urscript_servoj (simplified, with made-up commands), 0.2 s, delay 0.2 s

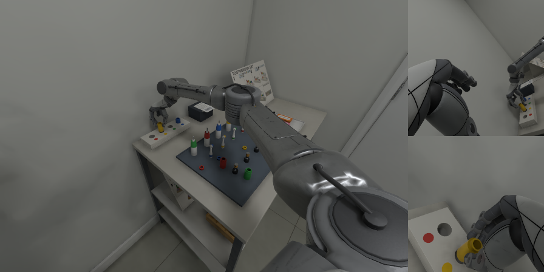R joints 79 43 -73 53 106 -50 -23, 856 -234 80, 1 3 -100, 73 68 3, 19, tips 16 32 134, 26 67 135, 6 68 135, -11 47 60. L joints 43 31 24 133 80 -93 4, 561 226 369, 42 -51 -75, -44 61 -66, 104, tips 9 10 133, 25 -112 135, 6 -113 135, -11 -113 131. Torso joints 675. Base. Head -32 37. Camera 130 -46 547, 67 -42 -61, -53 -85 0
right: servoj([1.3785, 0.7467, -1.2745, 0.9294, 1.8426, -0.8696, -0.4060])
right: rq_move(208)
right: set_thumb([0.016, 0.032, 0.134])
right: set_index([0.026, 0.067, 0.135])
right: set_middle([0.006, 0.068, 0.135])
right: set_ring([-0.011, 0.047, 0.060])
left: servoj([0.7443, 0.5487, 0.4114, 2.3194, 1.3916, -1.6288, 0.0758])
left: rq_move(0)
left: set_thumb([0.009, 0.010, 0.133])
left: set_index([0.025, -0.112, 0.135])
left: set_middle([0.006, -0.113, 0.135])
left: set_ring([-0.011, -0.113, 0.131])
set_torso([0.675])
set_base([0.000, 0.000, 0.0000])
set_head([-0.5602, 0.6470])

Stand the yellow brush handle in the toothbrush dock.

right: servoj([1.3619, 0.7408, -1.2602, 0.9170, 1.8495, -0.8639, -0.4251])
right: rq_move(244)
right: set_thumb([0.016, 0.046, 0.130])
right: set_index([0.025, 0.061, 0.133])
right: set_middle([0.007, 0.061, 0.132])
set_base([0.000, 0.000, 0.0003])
set_head([-0.5591, 0.6469])
